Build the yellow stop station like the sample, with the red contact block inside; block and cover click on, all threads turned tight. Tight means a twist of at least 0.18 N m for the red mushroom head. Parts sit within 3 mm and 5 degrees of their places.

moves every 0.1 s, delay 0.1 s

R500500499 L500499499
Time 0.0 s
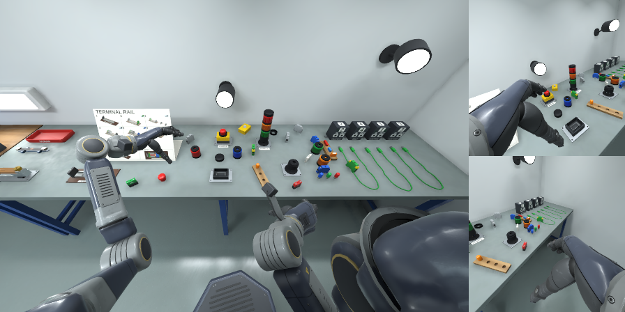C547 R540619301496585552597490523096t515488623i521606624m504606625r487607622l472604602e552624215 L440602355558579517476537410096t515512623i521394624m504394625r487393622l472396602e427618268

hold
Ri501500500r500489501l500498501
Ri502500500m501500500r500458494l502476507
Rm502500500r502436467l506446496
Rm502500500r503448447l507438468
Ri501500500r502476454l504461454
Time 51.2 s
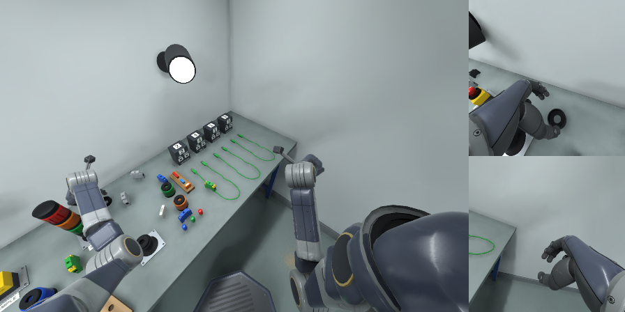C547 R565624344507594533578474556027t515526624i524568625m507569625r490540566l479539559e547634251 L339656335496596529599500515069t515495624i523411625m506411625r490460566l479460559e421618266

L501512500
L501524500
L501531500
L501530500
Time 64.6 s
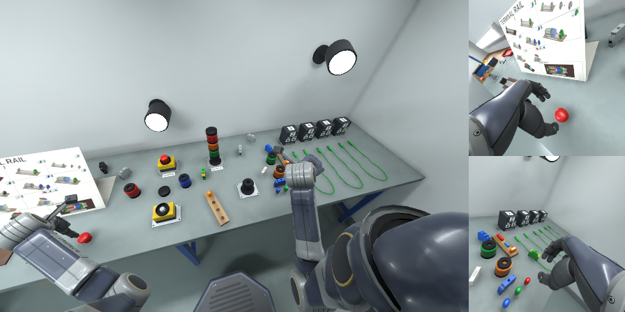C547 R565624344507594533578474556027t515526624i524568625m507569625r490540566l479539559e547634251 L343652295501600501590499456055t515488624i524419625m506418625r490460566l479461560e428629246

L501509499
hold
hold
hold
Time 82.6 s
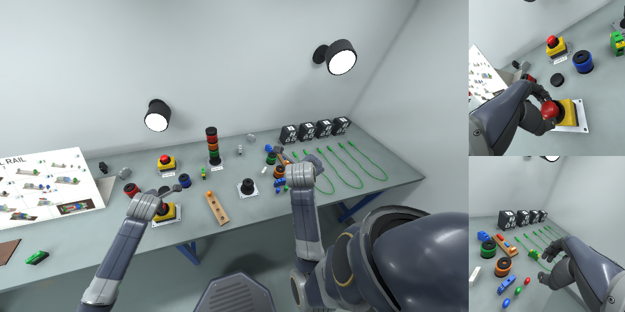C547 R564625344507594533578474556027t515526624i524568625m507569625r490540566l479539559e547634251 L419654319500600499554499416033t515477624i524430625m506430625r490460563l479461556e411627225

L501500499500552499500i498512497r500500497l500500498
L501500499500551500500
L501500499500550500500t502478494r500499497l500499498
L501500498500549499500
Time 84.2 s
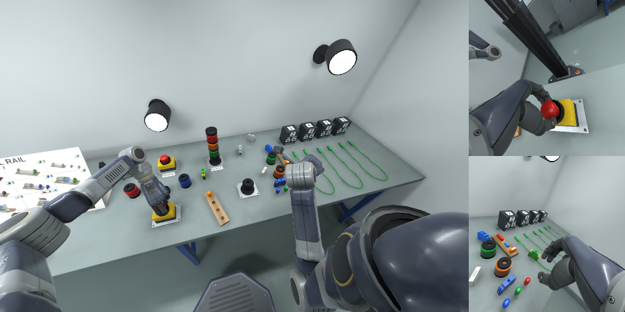C547 R565624343507594533578474556027t515526624i524568625m507569625r490540566l479539559e547634250 L419654319500600500447500585033t515477624i524430625m507430625r490458556l478458551e391586273

L501498499500537500500
L500498499500523500500
hold
L500498499500502500500
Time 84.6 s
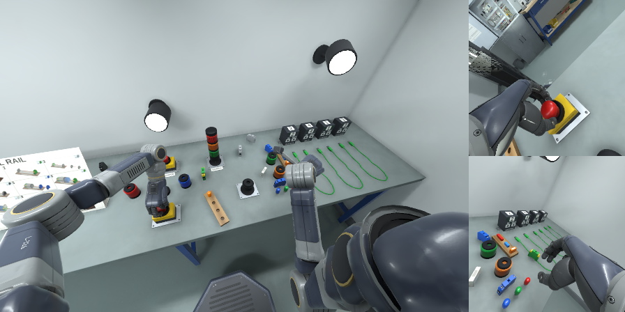C547 R565625343507594533578474556027t515526624i524568625m507569625r490540566l479539559e547634250 L419655319500600500500500600033t515477624i524430625m507430625r490458556l478458551e396582279

hold
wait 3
L500497498
hold
hold
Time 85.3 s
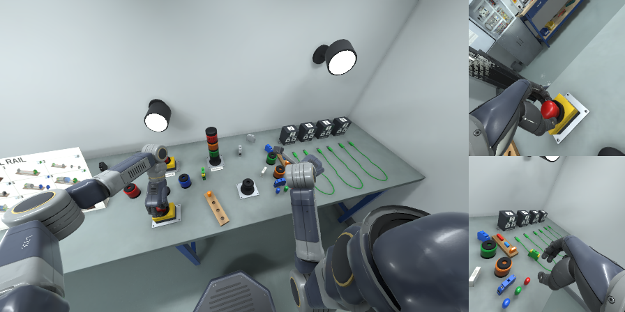C547 R565625343507594533578474556027t515526624i524568625m507569625r490540566l479539559e547634250 L419655319500600500502500600033t515478624i524430625m507430625r490458556l478458551e396582279

Lt501478494m499510497r500499500
hold
Lt500483496i499509498m499508498
L501497499t500494499i500503499m500503499
Lt500501500i500499500m501499500r500501500
L501497499500499500500t500502500i500498500m501498500
L500498499500496500500t500503500i500497500m501497500
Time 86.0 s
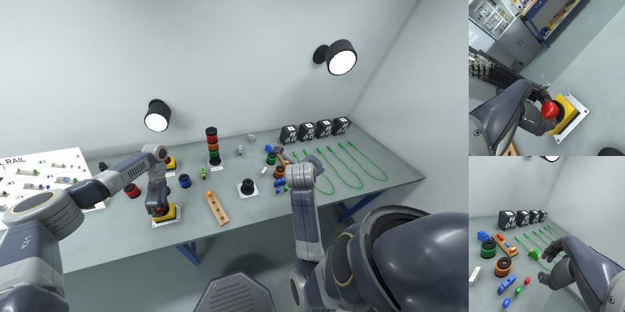C547 R565625343507594533578474556027t515526624i524568625m507569625r490540566l479539559e547634250 L419654319500600500502500600036t515479624i524429625m506428626r490458556l478458551e396582279

L500500499500487500500t500504500i500496500m500496500
L501501499500476500500
L500500499500463500500t500502500i500497500r500502502l500501501e490509487
L500500498500452500500r500501506l500502505
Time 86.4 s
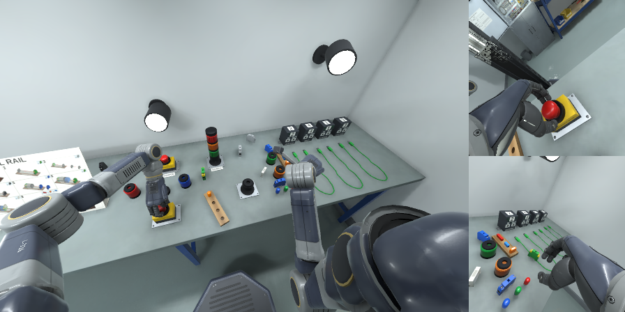C547 R564625343507594533578474556027t515526624i524568625m507569625r490540566l479539559e547634250 L419654319500600500475501597044t515483624i524425625m507424626r490459556l478458551e395584278

L500500498501448500500r500501505l500501504e478513469
L500500498500447500500l500500505
L500499499500447500500t500499500r500499504l501501504e479516457
L500499499500447500500r500500504l501501504
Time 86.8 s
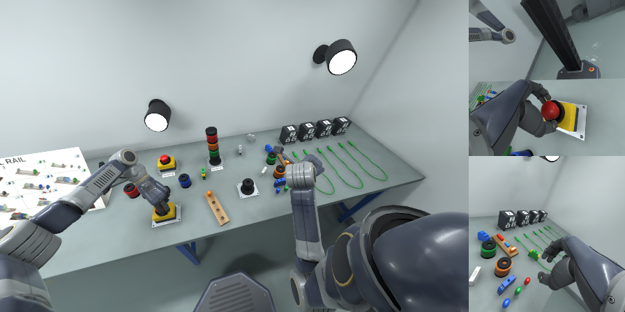C547 R565624343507594533578474556027t515526624i524568625m507569625r490540566l479539559e547634251 L419654319500600500414500551045t515483624i524423625m507424626r490460561l478460556e387589265

L500499499500447500500r500499503
L501499499500446500500r500500502e492519447
L501499498500446500500
L501500498500447500500
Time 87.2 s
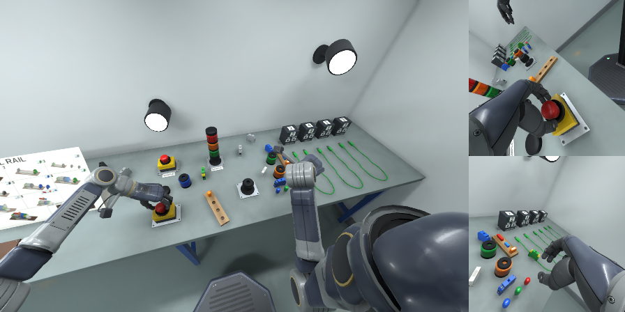C547 R565624344507594533578474557027t515526624i524568625m507569625r490540566l479539559e547634251 L419654319500600500404500473044t515483624i524423625m507424626r490459565l479461559e380598243

L501500499500450500500e505514460
L502499500500453500500
L502499500500454500500
L501500499500453500500
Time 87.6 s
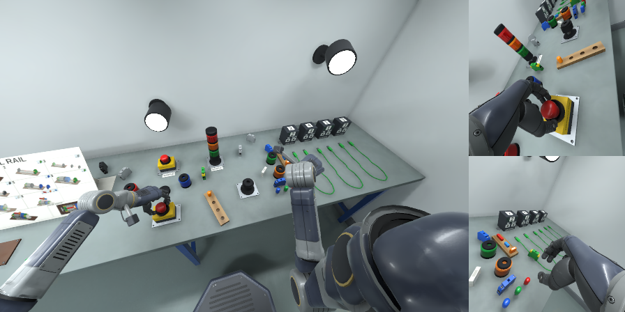C547 R565624344507594533578474556027t515526624i524568625m507569625r490540566l479539559e547634251 L419654319500600500447500415044t515483624i524423625m507424626r490460566l479461559e382604225

L501500499500452500500
L500499500500449500500
L500499500500447501500
L500500500499446501500
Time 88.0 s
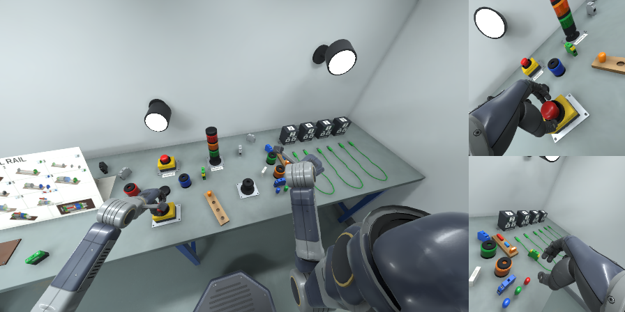C547 R565624344507594533578474556027t515526624i524568625m507569625r490540566l479539559e547634251 L419654319501600500518500402044t515483624i524423625m507424626r490460566l479461559e396618220

L500501499499451501500
L500502497499461501500
L500501497499475501500
L500501498499488501500
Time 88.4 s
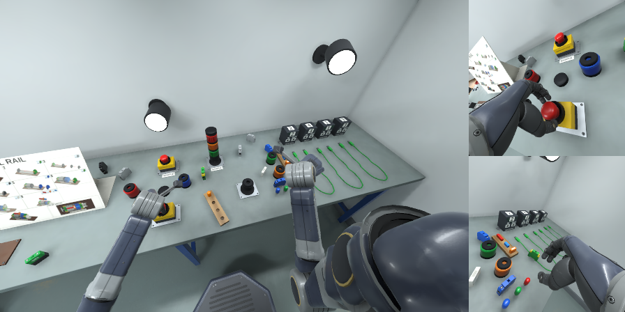C547 R564625344507594533578474556027t515526624i524568625m507569625r490540566l479539559e547634251 L419653319501600501574500433044t515483624i524423625m507424626r490460566l479461559e412627229

hold
hold
hold
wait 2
L500501499
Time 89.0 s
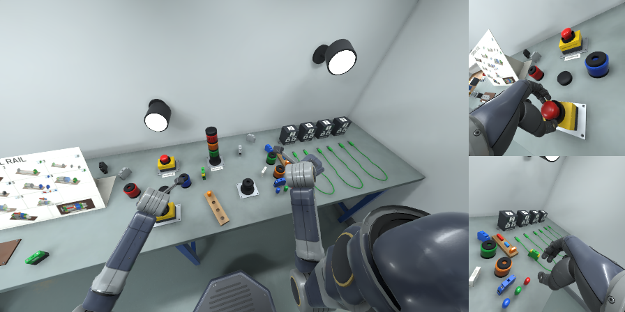C547 R564624344507594533578474556027t515526624i524568625m507569625r490540566l479539559e547634251 L419654319500600500578500437044t515483624i524423625m507424626r490460566l479461559e413628232

hold
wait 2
Lt500495500i500505500m500506500
hold
L501500499500501499500t500495500i500505500m500506500
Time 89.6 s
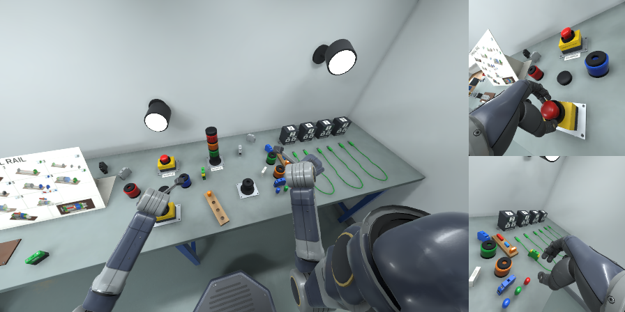C547 R564624344507594533578474556027t515526624i524568625m507569625r490540566l479539559e547634251 L419654319500600500578500437042t515482624i524424625m507425626r490460566l479461559e413628232

Lt500501500i500502500m500502499e496498500
L500500499500502500500t501492499i499504499m499505498r500500499
L500500499500505500500t501484496i499508498m499509496r500500497l500500497
L501499499500513500500t502477494i499510498m499512496l501500497
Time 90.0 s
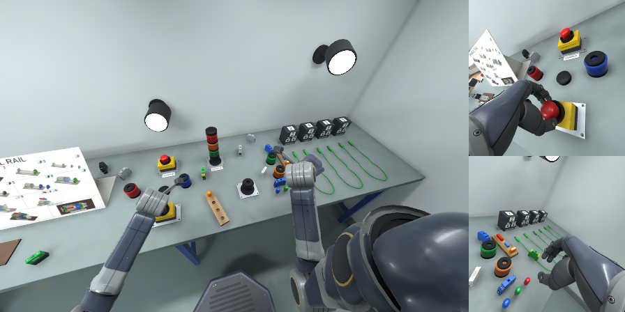C547 R564624344507594533578474556027t515526624i524568625m507569625r490540566l479539559e547634251 L419654319500600500577500436036t515479624i524428625m506429625r490460566l479461559e412627232

L501499499500524500500i499510498r500500497
L500499499500538500500t501478494i499511498m500512497r500500497l501499498e480491476
L500499499500548500500l501499498
L501499499501552500500r500500497l500500498e453469482
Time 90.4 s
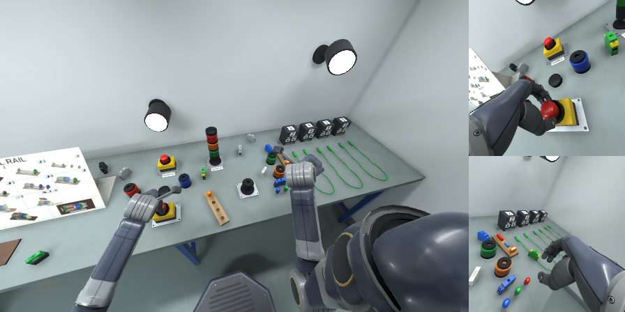C547 R564625344507594533578474556027t515526624i524568625m507569625r490540566l479539559e547634251 L419654319500600499549499413033t515477624i524429625m506430625r490460562l479461556e408626225

L501500499500552499500m500512496r500500497l500500498
L501500498500550499500
L501500499500548499500r500499498l500499498
L501500499500547500500
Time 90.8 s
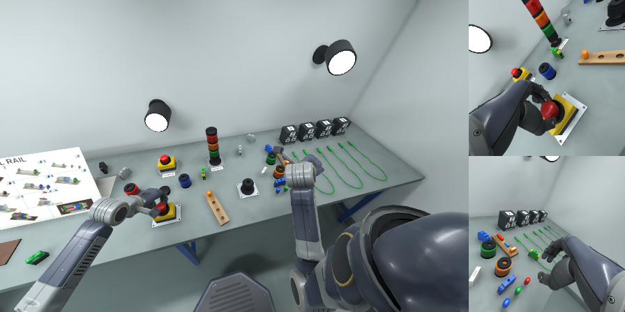C547 R565625344507594533578474556027t515526624i524568625m507569625r490540566l479539559e547634251 L419655319500600500475500403033t515477624i524430625m506430625r490460559l479460553e388610221

L500500499500547500500
L501499499500548499500t501479494m500511496r499499498l500499499
L501499499500551499500
L501499499500554500500
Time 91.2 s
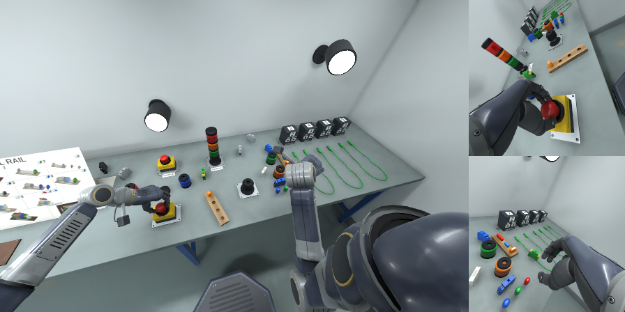C547 R564625344507594533578474556027t515526624i524568625m507569625r490540566l479539559e547634251 L419655319500600500418500443033t515477624i524430625m506430625r490459557l479459552e379599232

L501499499500555500500r500498499
L501499499500555500500e511481558
L501499499500554500500
L501499499500554500500e520480551
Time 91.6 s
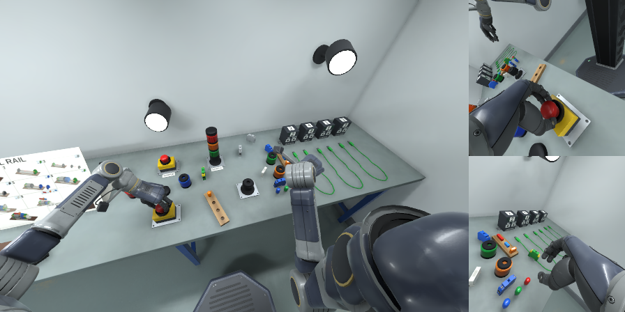C547 R565625344507594533578474556027t515526624i524568625m507569625r490540566l479539559e547634251 L419655319500600500402500520033t515477624i524430625m506430625r490457556l478458551e382593254

L501499499500554500500
L501499499500554500500
L501498499501554500500e522484532
L501498499501550500500
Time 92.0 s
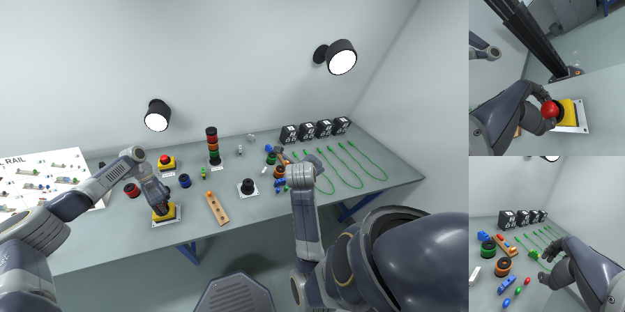C547 R565624343507594533578474556027t515526624i524568625m507569625r490540566l479539559e547634250 L419654319501600500447501585033t515477624i524430625m506430625r490457556l478458551e391586273

L501499499500540500500
L501498498500526500500
L501498498500512500500
hold
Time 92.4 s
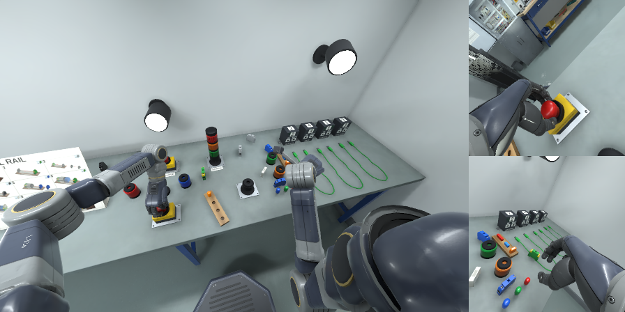C547 R565625343507594533578474556027t515526624i524568625m507569625r490540566l479539559e547634250 L419655319501600500504500600033t516478624i524430625m506430625r490457556l478458551e396582280

hold
Lt499487497i499506498m500507498
Lt500498500i500501500m500501500
L501499499501499500500t500501500i500499500m500499500
L501499499501496500500t500502500i500497500m500497500
L500500499500487500500t500503500i500496500m500496500e499500499
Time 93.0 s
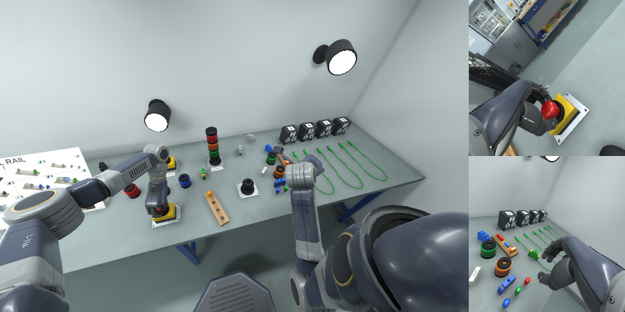C547 R565625343507594533578474556027t515526624i524568625m507569625r490540566l479539559e547634250 L419655319501600500506500600036t516479624i524429626m506429626r490457556l478458551e397581280

L500500499500477500500t500504500i500496500m500496500
L500500499500465500500
L500500499500455500500t500501500i500498500m500498500r500501502l500501503e486511482
L499500499500451500500r500502506
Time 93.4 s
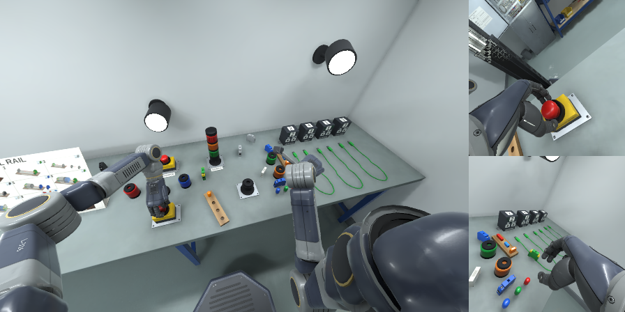C547 R564625343507594533578474556027t515526624i524568625m507569625r490540566l479539559e547634250 L419655319500600500473500596044t516483624i524424625m506425626r490457556l478458551e394584277

L500499499500451500500r500502504l501503504
L500499498500451500500t499500500r500502507l501501505e479515463
L500499498500451500500i499500500
L501499499500451500500r500501505e484516454
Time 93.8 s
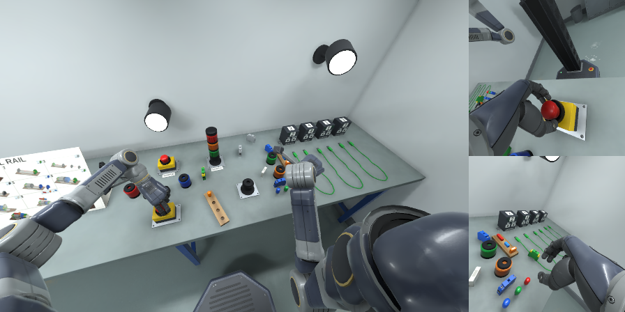C547 R565624343507594533578474556027t515526624i524568625m507569625r490540566l479539559e547634251 L419655319500600500415500553045t516483624i524423625m506424626r490459561l479461556e385589263

L501499499500451500500r500500502l500500502
L500500498500451500500e492516451
L500500499500450500500
L501499499500450500500
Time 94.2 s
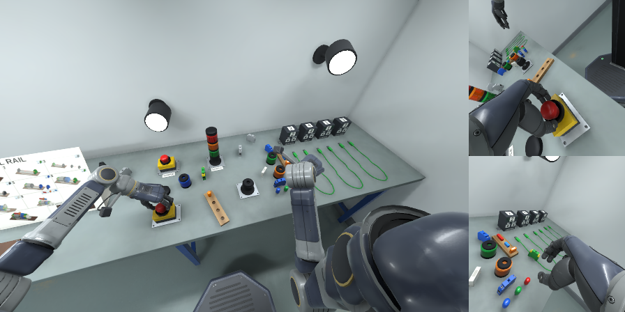C547 R565625344507594533578474556027t515526624i524568625m507569625r490540566l479539559e547634251 L419655319500600500402500481045t515483624i523423625m506424626r490460566l479461559e380596243

L502499499500451500500e503511461
L502499499500453500500
L501500499500455500500
L501500500500454500500
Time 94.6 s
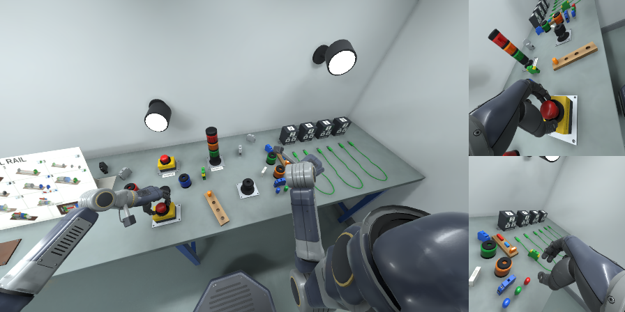C547 R565625344507594533578474556027t515526624i524568625m507569625r490540566l479539559e547634251 L419655319500600499440499420045t515483624i523423625m506424626r490460566l478461559e381602226

L501499500500453500500
L500499500500452500500
L500499500500451501500
L500500500499450501500
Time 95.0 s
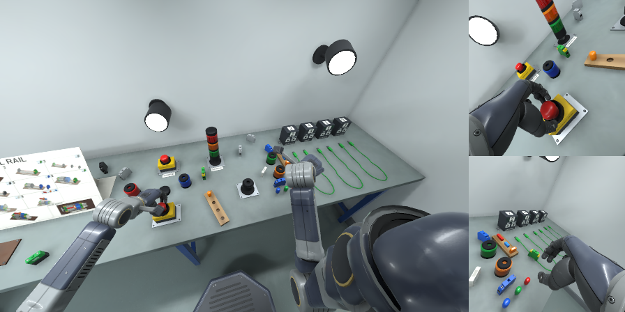C547 R565625344507594533578474556027t515526624i524568625m507569625r490540566l479539559e547634251 L420655319501600500505500400045t515483624i523423625m506424626r490460566l478461559e393615220

L500501499499450501500
L500501498499456501500e528514529
L500501497499466501500
L500501497499480501500
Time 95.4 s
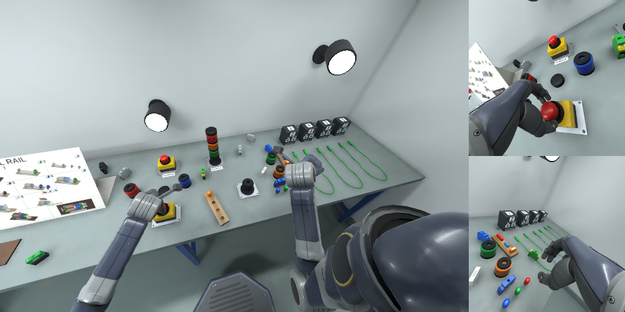C547 R564625344507594533578474556027t515526624i524568625m507569625r490540566l479539559e547634251 L419654320501600501569500427045t515483624i523423625m506424626r490460566l478461559e410627229

L500501498499492500500
hold
hold
Lt500498500i500502500m500502500
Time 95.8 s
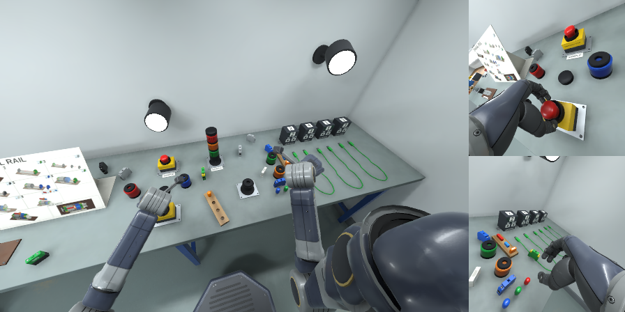C547 R564625344507594533578474556027t515526624i524568625m507569625r490540566l479539559e547634251 L419655319501600500581500441045t515483624i523423625m506424626r490460566l478461559e412627233

Lt500495500i500505500m500506500
hold
L500500499500501500500t500495500i500505500m500505500
L500500499500503500500t500496500i500504500m500501499
L501500499500505500500t501493498i500503499m500505498l500500499
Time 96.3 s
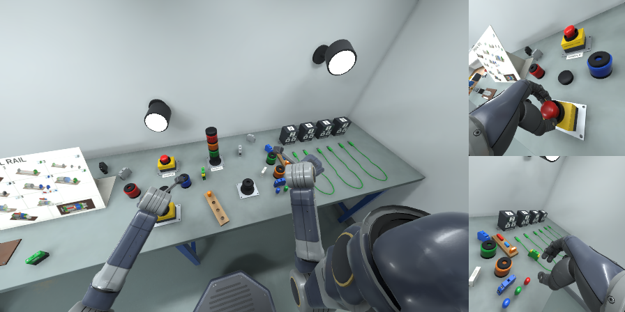C547 R564625344507594533578474556027t515526624i524568625m507569625r490540566l479539559e547634251 L419655319500600500581500441036t515479624i523428626m506428626r490460566l478461559e412627233

L501500499500513500500t501484496i499507498m500509497r500500497l501500497
L500499499500524500500t501481495i499509498m500510497e491498481
L500499499500538500500r500500497e479492474
L500499499500548500500i499509498m500510497r500500497l501500498e465481473
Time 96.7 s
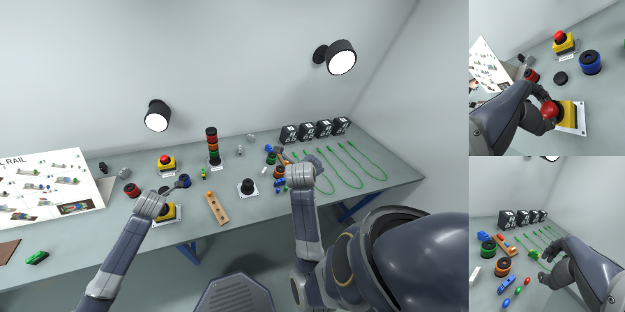C547 R564625344507594533578474556027t515526624i524568625m507569625r490540566l479539559e547634251 L419655319500600499567499426033t515477624i523429625m506429625r490460564l479461557e410627229

L500499499501552500500l500500498
L501500499500552499500t501478494i499510497m499512496r500500497l500500498
L501500498500550499500r500500497l500500498
L501500498500548499500l500499498
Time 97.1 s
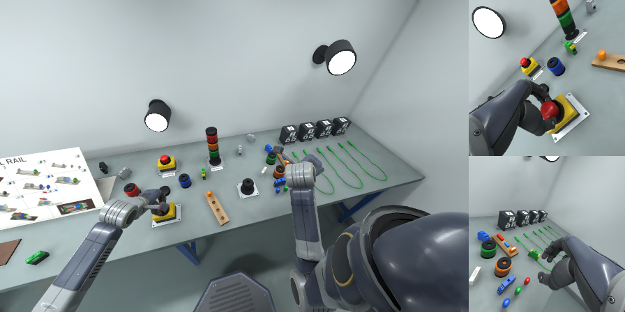C547 R565625344507594534578474556027t515526624i524568625m507569625r490540566l479539559e547634251 L419655319500600499498499400033t515477624i523430625m506429625r490460561l479461555e393615220

L500499499500547500500r500499497l500499498
L500499499500547500500
L500499500500548499500
L500499500500551499500i499511498r499499499l500499499
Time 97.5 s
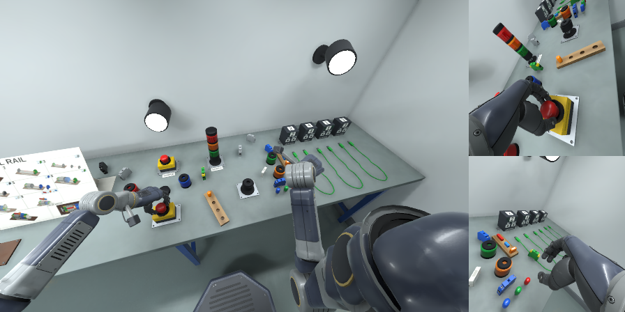C547 R564625344507594533578474556027t515526624i524568625m507569625r490540566l479539559e547634251 L419655319499600500434499425032t515477624i523429625m505429625r490459557l479460552e379600227

L501499500500554500500
L501499500500555500500
L501499500500555499500r500498499l500499499e510482557
L501499499500555500500
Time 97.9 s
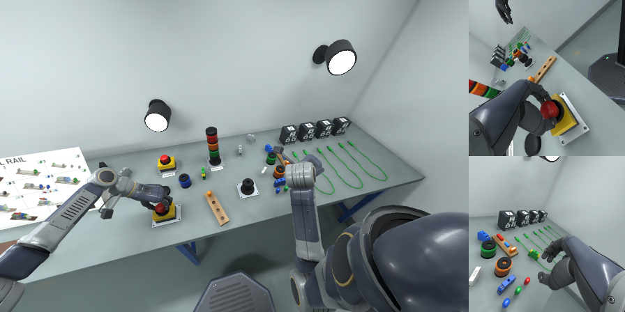C547 R565625344507594533578474556027t515526624i524568625m507569625r490540566l479539559e547634251 L419655319500600500400500494032t515477624i523430625m505429625r490459557l478459552e380595247

L501499499500555500500
L502498499500555500500t500481495i499510498m501511497e524482549
L502498499500555501500t499484496i499508498m501509497
L502498499500554501500t500482496i499509498e525484536
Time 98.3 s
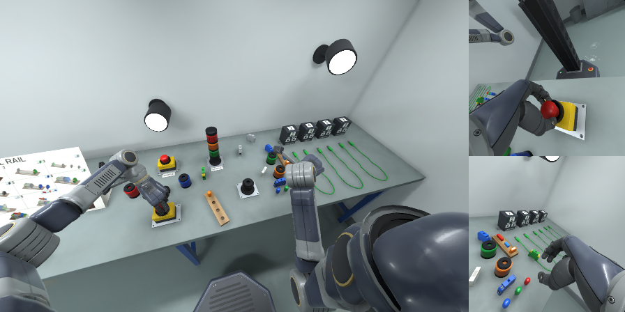C547 R565624344507594533578474556027t515526624i524568625m507569625r490540566l479539559e547634251 L419655319501600500428500569033t515477624i523430625m506430625r490457556l478458551e388587268

L501498499500550500500t500479495i499510498m500511497
L501498499500540500500t500478494m499511496
L501498499500527500500
L501499499500513500500
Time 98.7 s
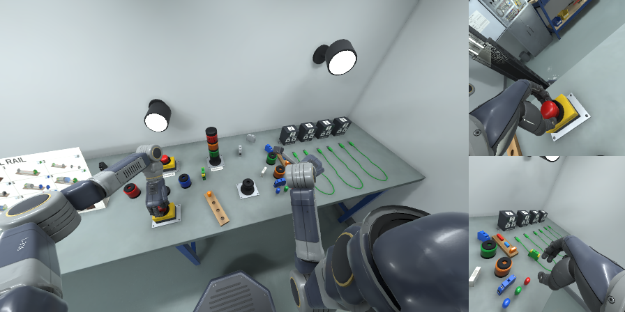C547 R565625343507594533578474556027t515526624i524568625m507569625r490540566l479539559e547634250 L419655319501600500491500600033t515477624i524430625m507429626r490457556l478458551e395582279

Lt500481495i499509498m500510497
Lt499486497i499506498m500507498
hold
hold
Lt499487497m500507498
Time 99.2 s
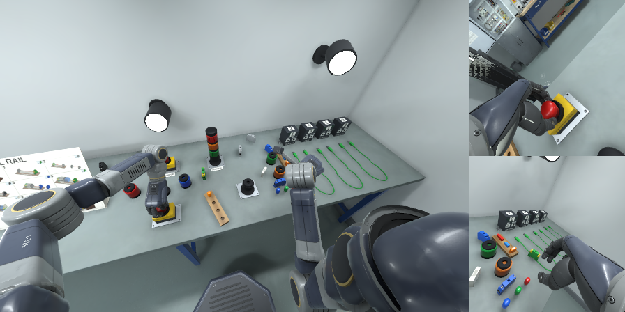C547 R565625343507594533578474556027t515526624i524568625m507569625r490540566l479539559e547634250 L419655319501600500502500600033t515478624i523430625m506429626r490457556l478458551e397581280

L501498499500499500500t500495499i500502500m500503499
L501499499500498500500t500501500i500499500m500499500
L501499499500496500500t500502500i500498500m500498500e500498501
L501499499500487500500t500503500i500497500m500497500e498500499
L501500499500477501500t500504500i500496500m500496500
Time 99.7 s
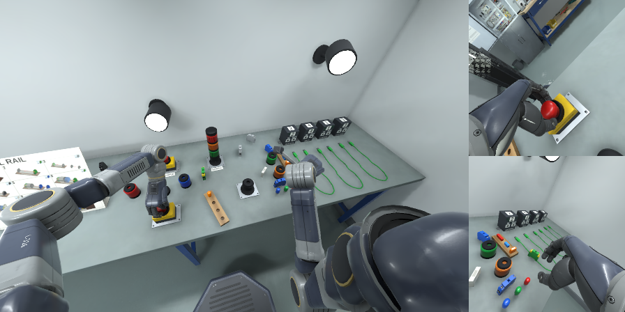C547 R565625343507594533578474556027t515526624i524568625m507569625r490540566l479539559e547633250 L419655319501600500497500600037t515480624i524428625m506427626r490457556l478458551e396581280

L500500498500465500500
L499500498500455500500t500502500r500501501l500501501e484511479
L499500499500451500500r500501502l501503503
L500499499500451500500r500502506l501503504e479513467
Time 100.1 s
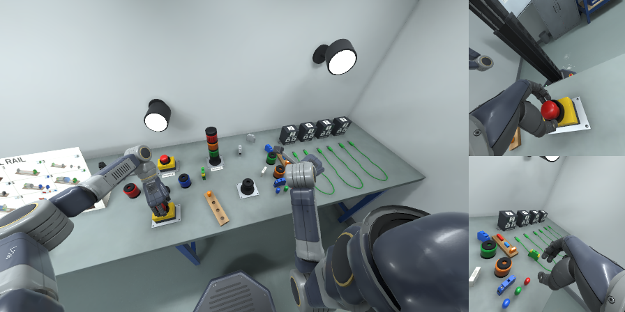C547 R564624343507594533578474557027t515526624i524568625m507569625r490540566l479539559e547634251 L419655319500600500443500582044t515483624i524424625m506424626r490458556l478458551e391584274

L500499498500450500500r500501504l501501505
L500499498500450500500l500500504e481516457
L501499499500451500500r500502503l500500502
L501500499500451500500r500502503l500500502e488515451
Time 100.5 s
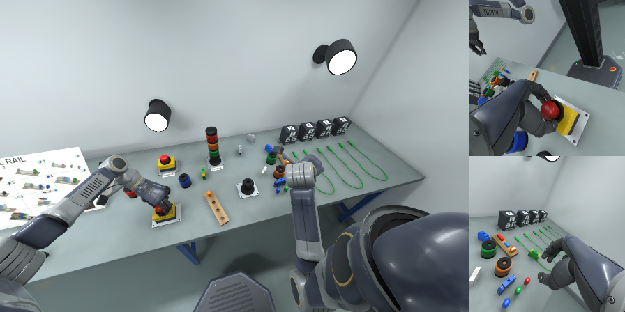C547 R565624344507594533578474557027t515526624i524568625m507569625r490540566l479539559e547634251 L419655319500600500402500522044t515483624i524424625m506424626r490459561l478460557e382591257

L501500499500450500500r500501503
L501499499500450500500r500500502l501500502
L501499499500451500500e499510457
L501499499500453500500r500499502
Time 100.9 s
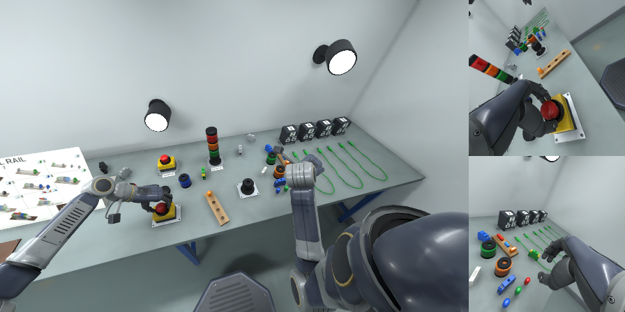C547 R565624344507594533578474556027t515526624i524568625m507569625r490540566l479539559e547634251 L419655319500600500414500449044t515483624i524424625m506424626r490461565l479461558e379598236

L501500499500455500500l500500501
L501500499500456500500
L502499499500455500500e522528484
L501499500500454500500
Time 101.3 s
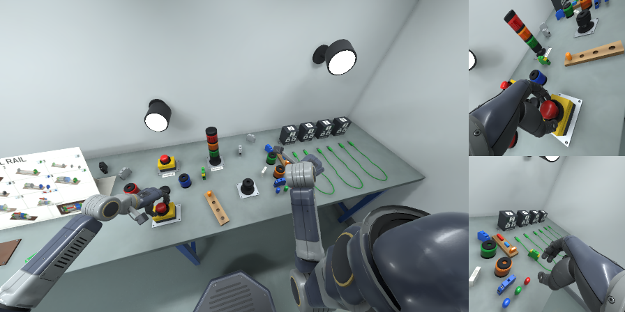C547 R565624344507594533578474556027t515526624i524568625m507569625r490540566l479539559e547634251 L419655319500600499465500407044t515483624i524424625m506424626r490460566l479461560e381602223

L500499501500452501500
L499499500500450501500
L500500499500449501500
L499501499499449501500e539524529
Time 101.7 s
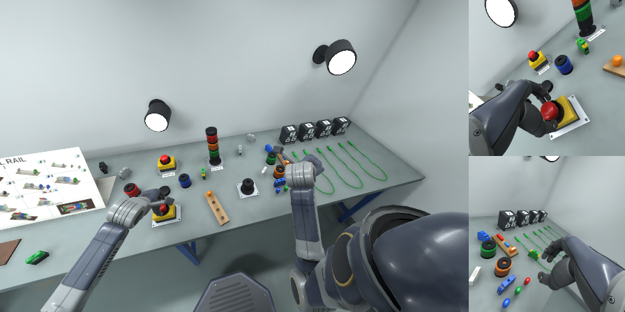C547 R564624344507594533578474556027t515526624i524568625m507569625r490540566l479539559e547634251 L419654320501600501535500406044t515483624i524424625m506424626r490460566l479461560e398619222

L499502498498450500500
L500501498498450500500e517504544
L501501498499455501500
L501500498499464501500
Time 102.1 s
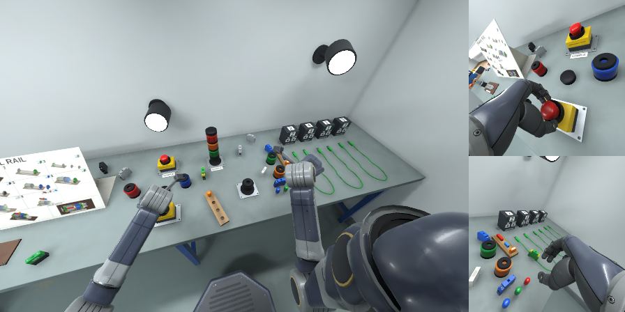C547 R564625344507594533578474556027t515526624i524568625m507569625r490540566l479539559e547634251 L419655319501600501589499455044t515483624i524424625m506424626r490460566l479461560e411626236

L501500498499477501500
L500500499499490501500
hold
hold
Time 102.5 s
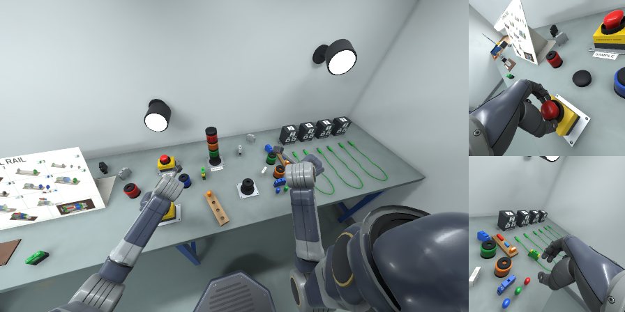C547 R564625344507594533578474556027t515526624i524568625m507569625r490540566l479539559e547634251 L419655319500600500598500482044t515483624i524424625m506424626r490460566l479461560e414625246

hold
Lt500495500i500505500m500506499
hold
Lm500506500
L500500499500501499500t500496500i500504500m500499500
